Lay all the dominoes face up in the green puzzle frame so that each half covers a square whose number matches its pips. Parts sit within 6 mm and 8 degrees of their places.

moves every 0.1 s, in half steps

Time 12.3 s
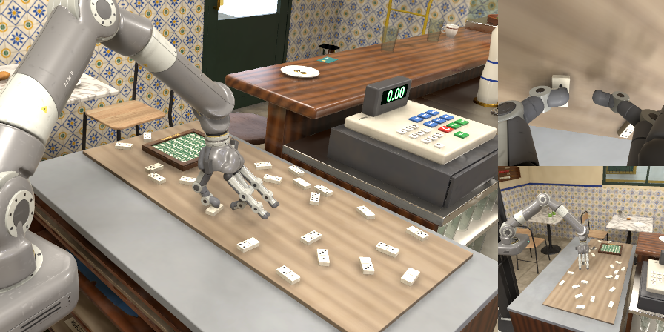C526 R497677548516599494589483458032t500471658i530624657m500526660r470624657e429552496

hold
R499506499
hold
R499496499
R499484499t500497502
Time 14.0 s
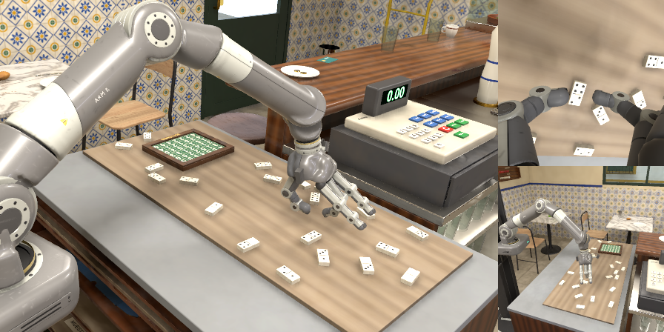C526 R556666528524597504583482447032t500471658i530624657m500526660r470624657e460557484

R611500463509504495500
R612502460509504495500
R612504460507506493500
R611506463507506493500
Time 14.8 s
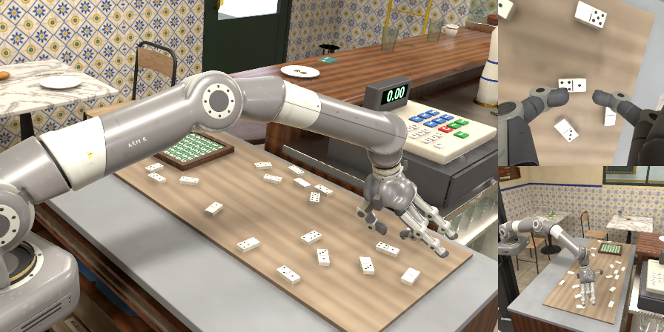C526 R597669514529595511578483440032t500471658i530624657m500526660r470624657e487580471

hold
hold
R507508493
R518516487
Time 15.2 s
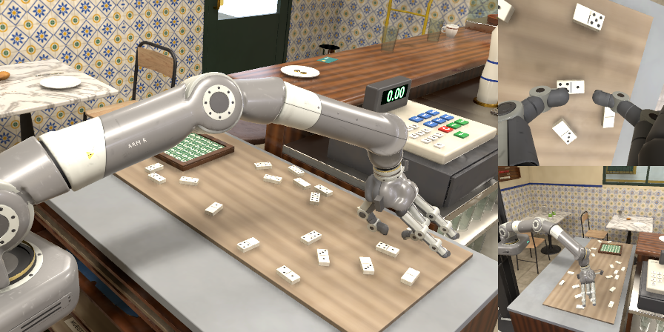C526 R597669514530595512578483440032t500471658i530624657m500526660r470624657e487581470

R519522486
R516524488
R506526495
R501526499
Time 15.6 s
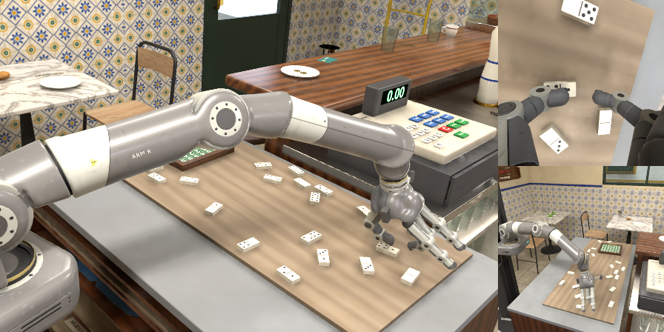C526 R601675511530595512578483440032t500471658i530624657m500526660r470624657e490587469

R500520500
R497512503
R482506510
R465506523499502501500
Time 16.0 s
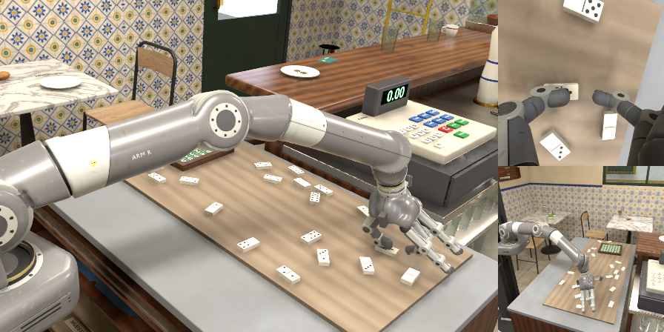C526 R600677512530595512578483440030t500473657i530624657m500526660r470624657e490587469

R442504540496502504500
R429504552494500505500t500498502
R423502555494500502500
R420502555494502502500t500497502
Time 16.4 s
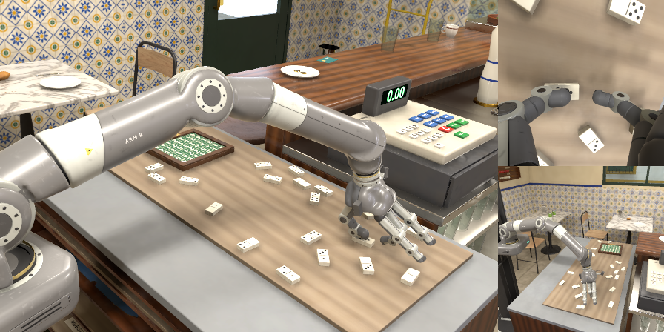C526 R586677522528596509578483440029t500473657i530624657m500526660r470624657e481579478

R419504556493502504500t500497502
R421504556494500505500t500496502
R421504556494500505500
R420504555493502504500t500496503
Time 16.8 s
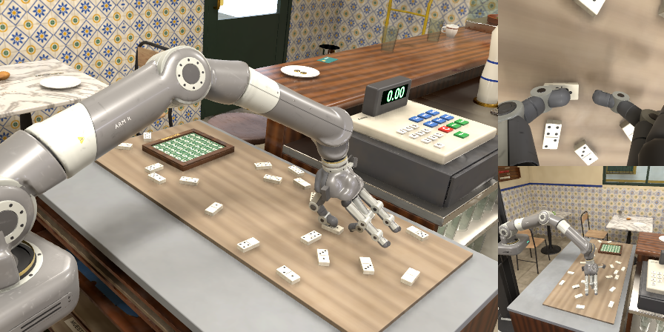C526 R571677532525597506578483440030t500473657i530624657m500526660r470624657e471574487

R419504556494502502500
R420504555496500504500
R422504553494500505500
R421506556494502505500
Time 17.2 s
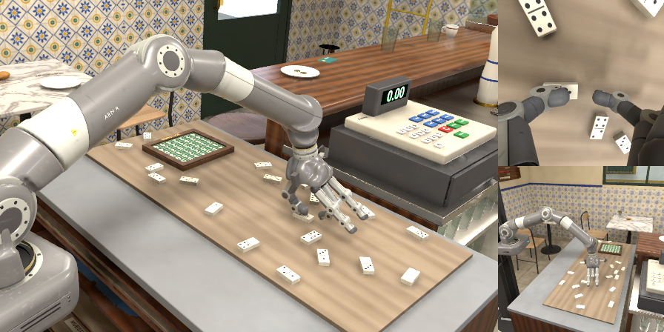C526 R551677546523597501578483440031t500472658i530624657m500526660r470624657e460572494

R420506557494502505500t500497502
R419506556493500504500
R420506555494500502500
R420504555496502504500
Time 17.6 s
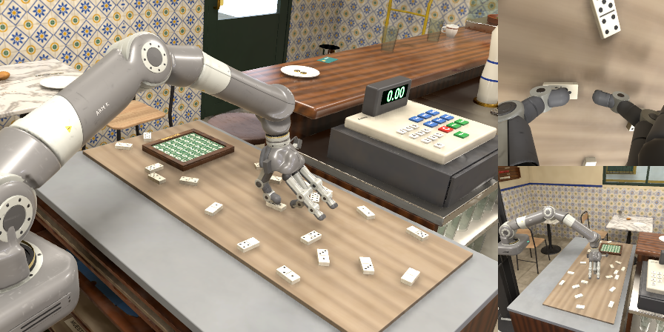C526 R534677558520598498578483440031t500472658i530624657m500526660r470624657e451573500

R420504555494502505500
R421506556493500504500
R420506555494500502500
R420506555496500504500t500497501
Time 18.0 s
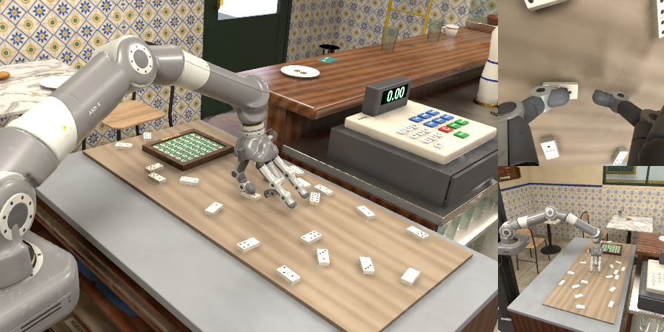C526 R517677570517598494578483440031t500472658i530624657m500526660r470624657e443577505

R419506556494502505500
R423506555
R436504543494500502500
R454504530
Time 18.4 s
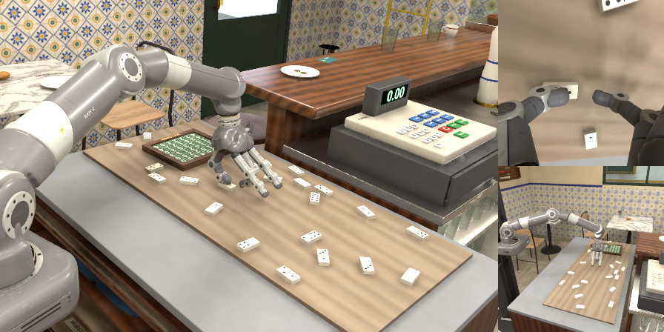C526 R503677580515599491578483440031t500472658i530624657m500526660r470624657e438583509

R476504516499500501500
hold
R497504500
hold
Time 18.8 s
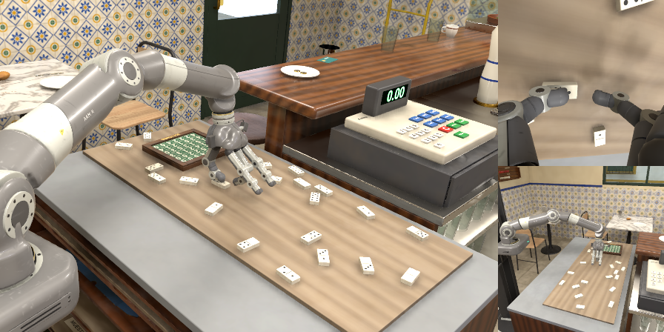C526 R498677583514598490578483440032t500471658i530624657m500526660r470624657e437585509

hold
hold
Rt500498502
R500502500
R500492500
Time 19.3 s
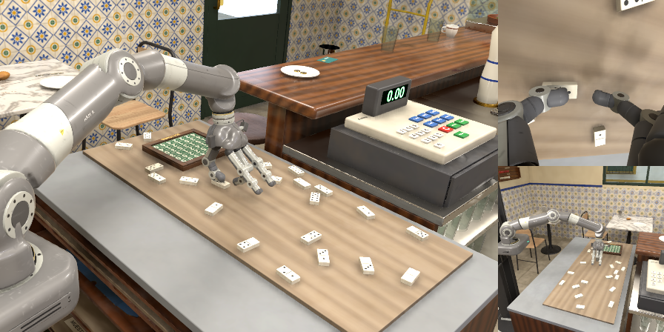C526 R498677583514599490578483440032t500471658i530624657m500526660r470624657e437585509

R503482497t500499501
R520476480t500501500
R542480460501502499500t500502499
R569482439504502496500
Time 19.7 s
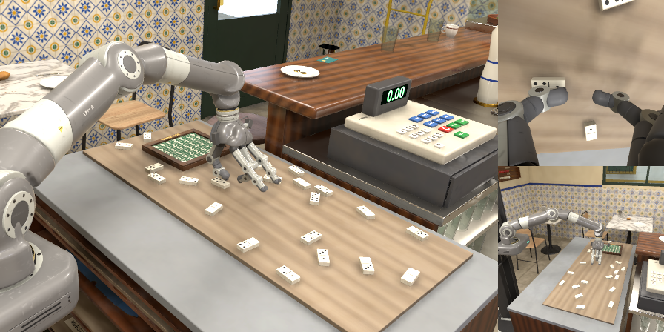C526 R503673579514598490578483439033t500470659i530624657m500526660r470624657e438580508

R587484423506502495500
R593482415506502495500t500501499
R593484415504502496500
R593486415504502496500
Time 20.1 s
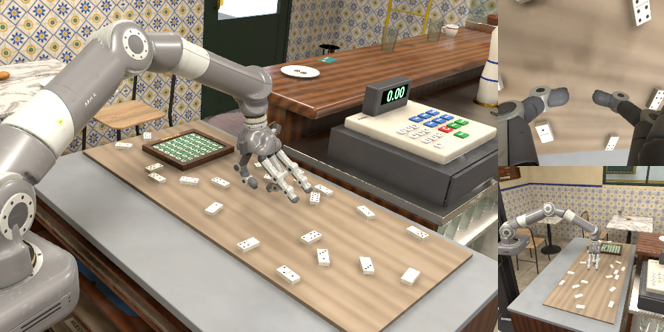C526 R523670561518598494576483438031t500472658i530624657m500526660r470624657e444568501

R594488416505502493500
R593488415505502493500
R593490415504502496500
R594492416504502496500
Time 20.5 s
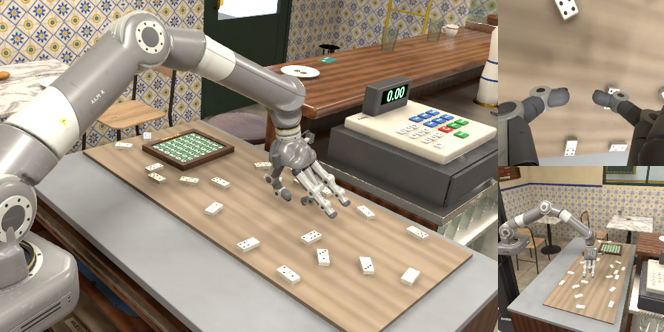C526 R544667542521598498575482436031t500472658i530624657m500526660r470624657e454562493

R594494416506502495500
R592496416506502495500
R592498416505502493500
R594500416505504493500
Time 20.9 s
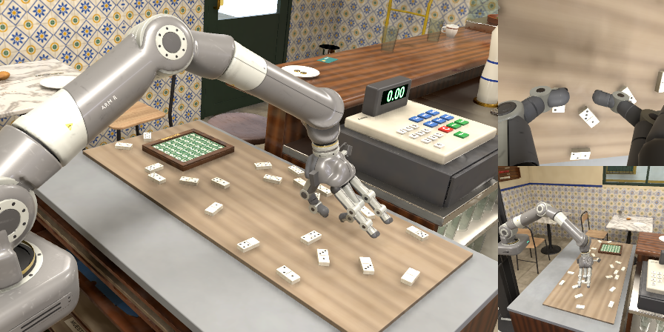C526 R565666523525597501573482434031t500472658i530624657m500526660r470624657e465561484

R593502415506504495500
R593504415506502495500
R594502416506502495500
R593504415506502495500
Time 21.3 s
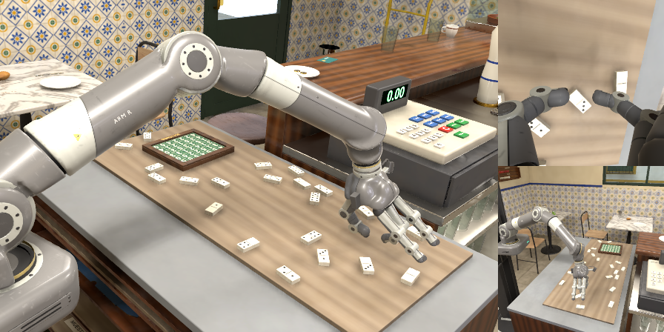C526 R584667507528596504571482432031t500472658i530624657m500526660r470624657e479566473

R589506419506502495500
R572508434506502495500
R551508455
R525504477
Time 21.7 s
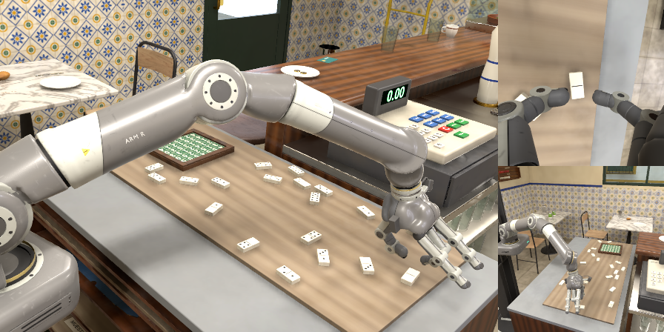C526 R603669489530595508570483431031t500472658i530624657m500526660r470624657e489574463

hold
R500500503
hold
R501502499
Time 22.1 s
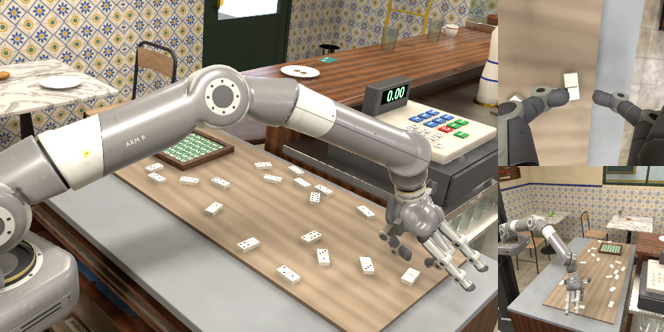C526 R604669489531595508570483431031t500472658i530624657m500526660r470624657e490575462

R508506491
R514514485
R516522485
R515524487
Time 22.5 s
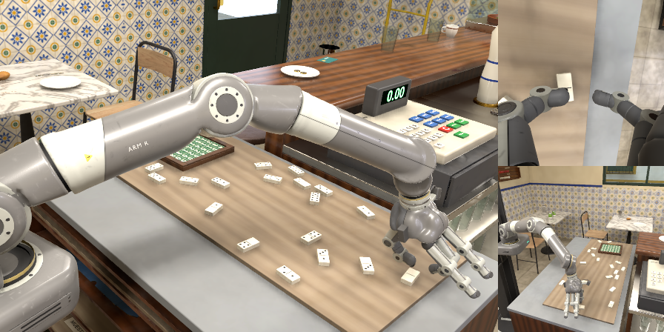C526 R606672486531595508570483431031t500472658i530624657m500526660r470624657e492578460

R507526493
R501526499
R500518500
R498512504
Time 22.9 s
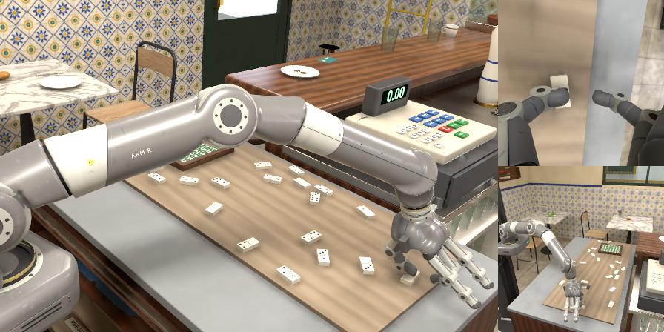C526 R607677485531595508570483431031t500472658i530624657m500526660r470624657e494582460

R493506522
R486504544499500501500
R476504572497500503500
R465504590496502504500t500498502
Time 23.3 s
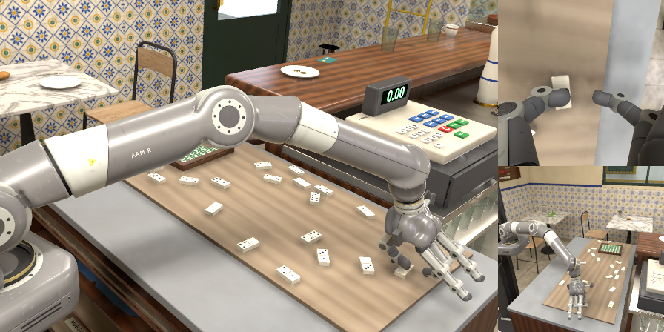C526 R604677494530595507570483431030t500473657i530624657m500526660r470624657e492584464

R457502594496502504500
R454502586496500504500t500497502
R448504580496500504500
R444504576496502504500
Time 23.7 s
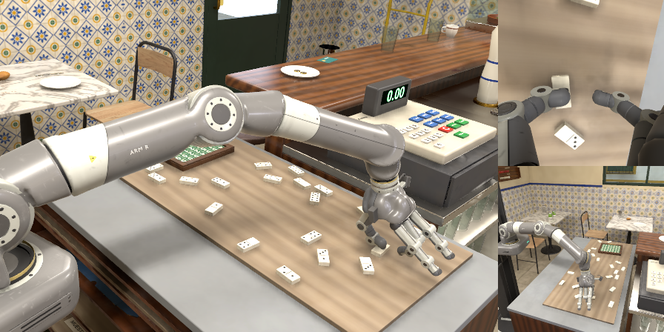C526 R595677513527596504570483431030t500473657i530624657m500526660r470624657e487587474

R440504571494502505500t500497502
R438504566494500505500t500497502
R434504561496500504500
R430504557496500504500
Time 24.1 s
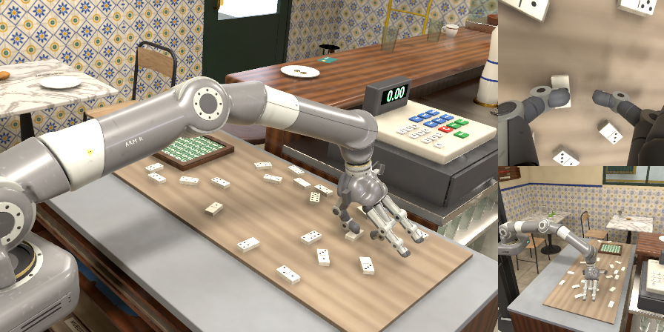C526 R583677526524597501570483431030t500472657i530624657m500526660r470624657e480586482

R427504554494500505500t500497502
R425504551494502505500t500496502
R422504548496502504500
R418504543496500504500
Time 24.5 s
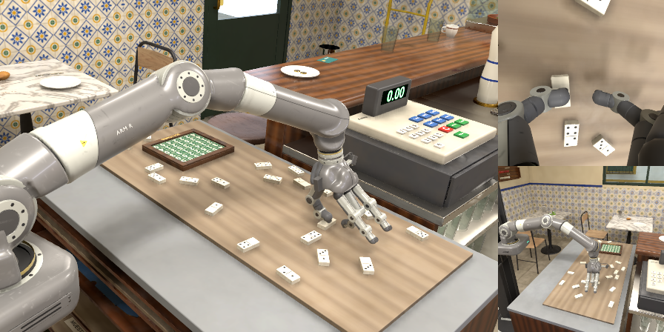C526 R565677538521598497570483430031t500472658i530624657m500526660r470624657e470582490

R415504540494500505500
R416504537494502505500
R414504536494502505500
R413504534494500505500
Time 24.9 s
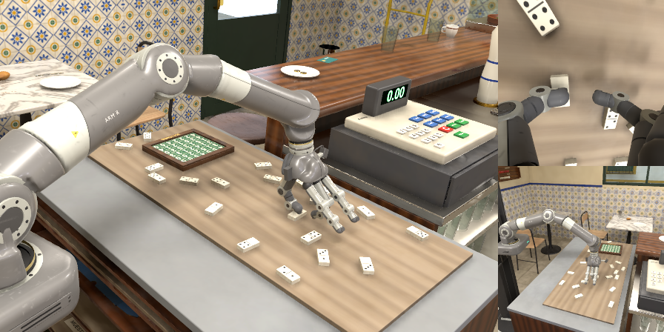C526 R549677545518598494570483430032t500471658i530624657m500526660r470624657e459576496

R412504533496500504500
R409504530496502504500
R408504528494502505500
R412504527494500505500t500498502
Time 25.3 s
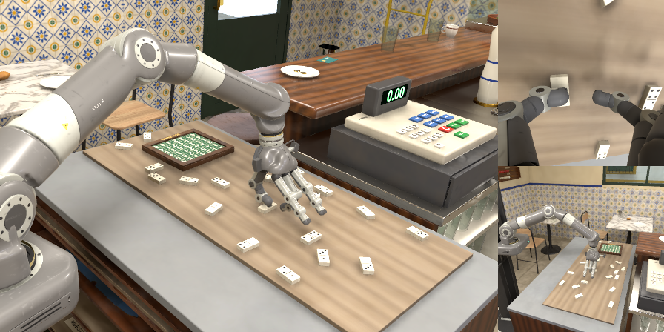C526 R528677553515598491570483430032t500471658i530624657m500526660r470624657e448571501

R426504522496500504500
R447504515496500504500
R473504508
hold
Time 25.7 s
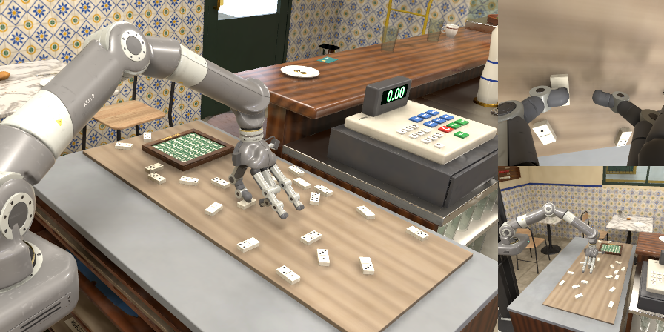C526 R516677556513599488570483431032t500471658i530624657m500526660r470624657e441570503

R496506501
Rt500498501
R496502501
R497492500
R503480500
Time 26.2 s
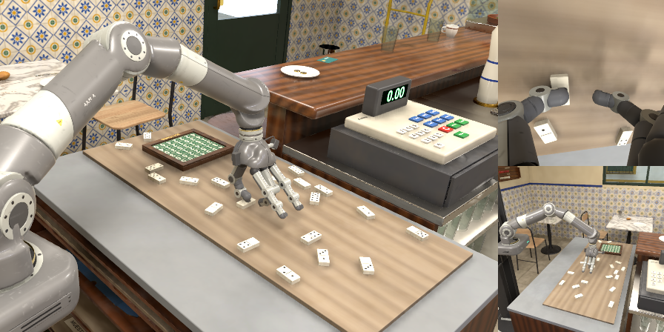C526 R516677557512599488570483431032t500471658i530624657m500526660r470624657e441569503

R524472500503500495500t500501500
R550474499509500489500t500501499
R579476499514502485500t500502499
R602476498517502480500
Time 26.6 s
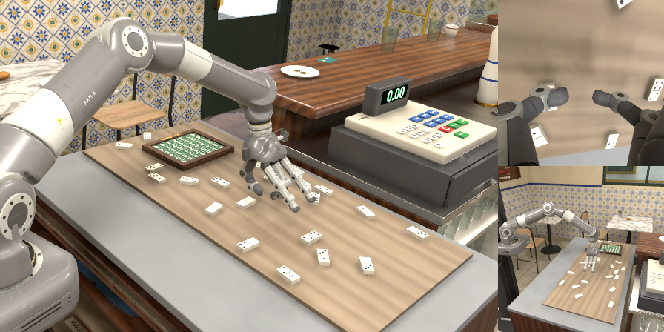C526 R526671557519598494568482429032t500471658i530624657m500526660r470624657e444567501

R612478497520500477500
R614480496521500476500
R612486497521500476500
R612492497521500476500
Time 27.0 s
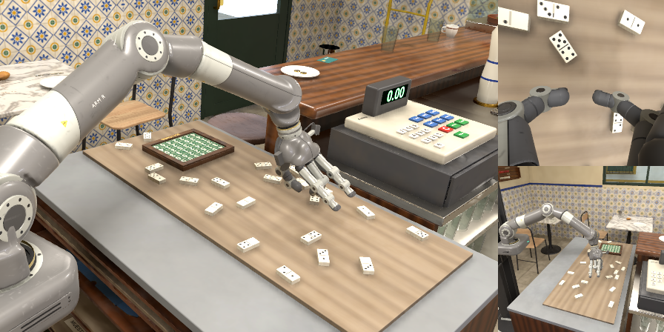C526 R552667556536593508565481427031t500472658i530624657m500526660r470624657e452568497

R613494498521500476500
R613498498521500476500
R612504497521500476500
R609506497520500477500
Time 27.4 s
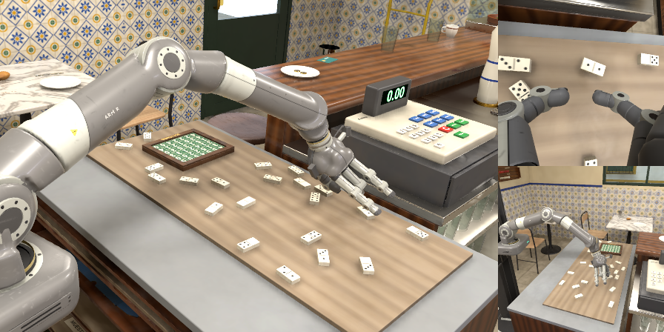C526 R574666556549585519562481424031t500472658i530624657m500526660r470624657e463574493

R589510498518500481500
R561514499514500485500
R531508499
R510502502504500496500
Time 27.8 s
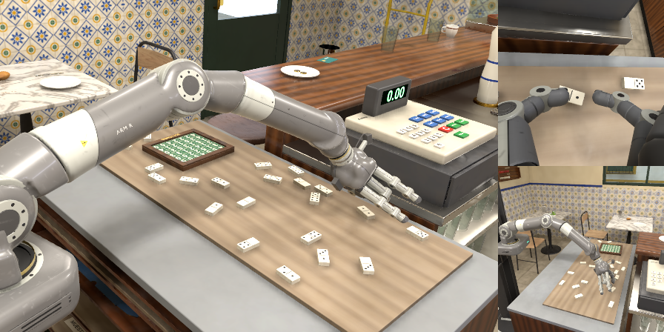C526 R592668556559576528560482422031t500472658i530624657m500526660r470624657e471582489

hold
hold
R506508492
R512516484
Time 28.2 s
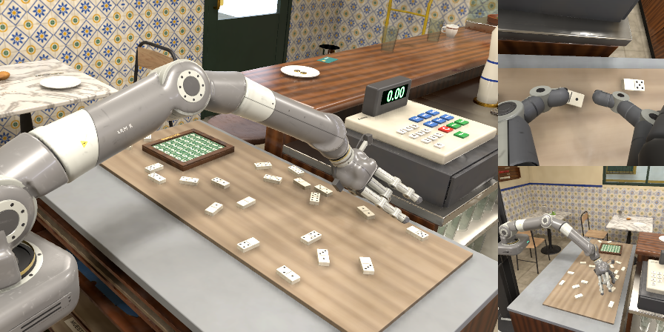C526 R593669555559575529560483422031t500472658i530624657m500526660r470624657e472582489

R515524481
R511524485
R505526493
R501526499
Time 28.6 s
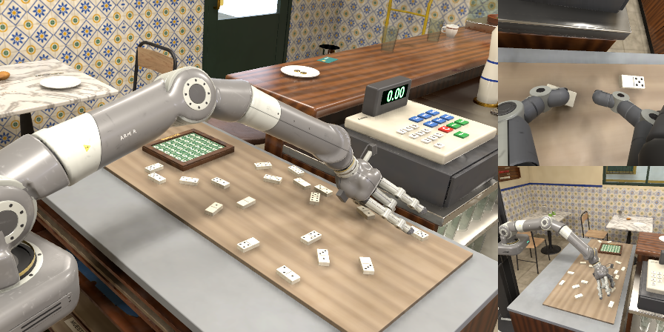C526 R595674552559575529560483422031t500472658i530624657m500526660r470624657e475585487

R500520500
R496512498499500501500
R479506494496500504500
R458506489494502508500
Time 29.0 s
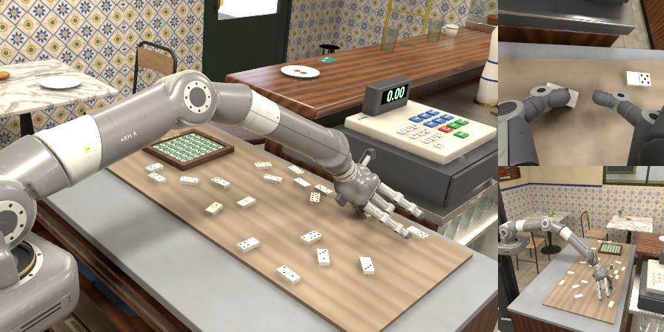C526 R594677552558576528560483422030t500473657i530624657m500526660r470624657e474585488

R432506483491504514500
R414504478486504518500t500498501
R405504477485504519500
R404504476485504519500t500497501
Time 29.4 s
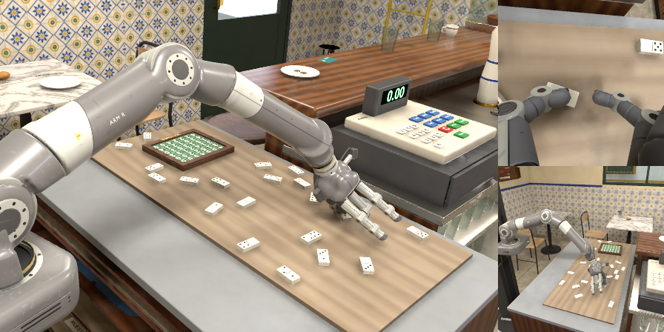C526 R576677547550584520560483422030t500473657i530624657m500526660r470624657e465573491

R405504474485504519500
R405504474485504519500t500497502
R405504474482504519500
R404506476483504520500
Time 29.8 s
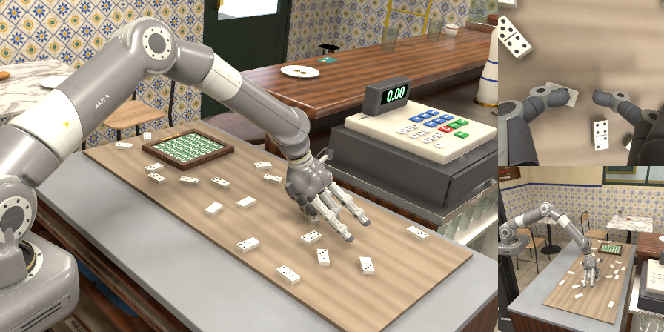C526 R558677542540591512560483422031t500472657i530624657m500526660r470624657e454564494

R405506477485504519500
R404506476483504520500
R404506476483504520500
R404504476485504519500
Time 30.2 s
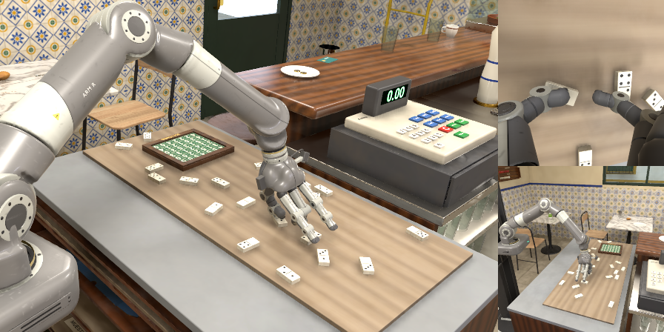C526 R534677536526597499560483422031t500472657i530624657m500526660r470624657e444558495

R404504476483504520500
R409504476483504517500
R426504480486504515500
R444504485489502512500
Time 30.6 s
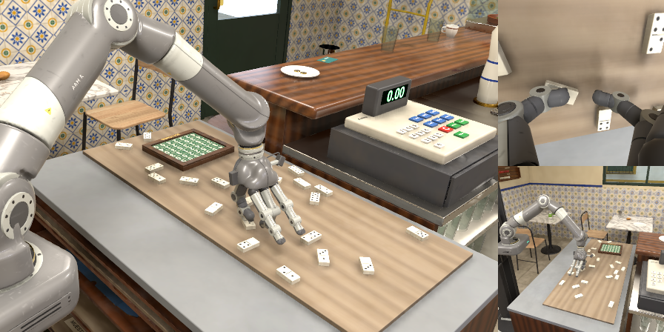C526 R515677531514598489560483421031t500472658i530624657m500526660r470624657e437554495

R469504492
hold
hold
hold
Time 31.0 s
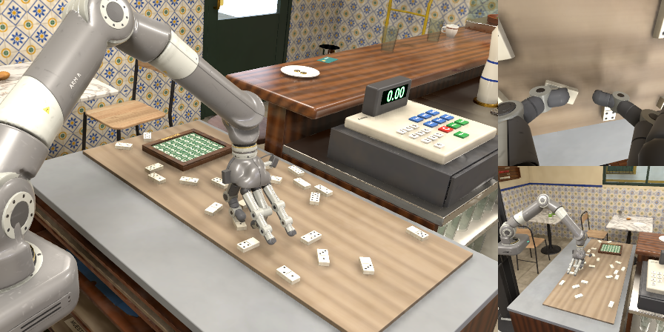C526 R512677531511599487560483422031t500472658i530624657m500526660r470624657e436553495

R499492499
R504480499t500498502
R527474500502502496500t500500501
R554478500504504489500t500501499
